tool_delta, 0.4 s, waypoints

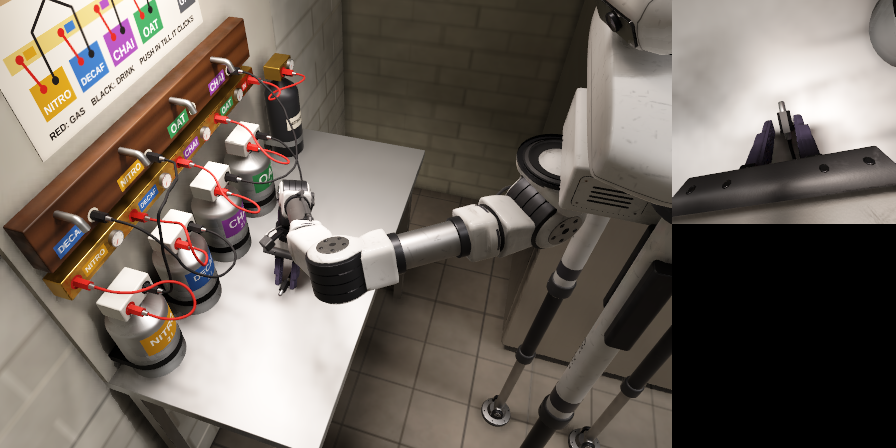R -156 967 729, -15 91 -38, -94 -1 35, 28. Base. Camera 987, -3 73 69, 100 4 0

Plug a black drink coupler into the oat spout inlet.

R501500500500500500472 B500500500
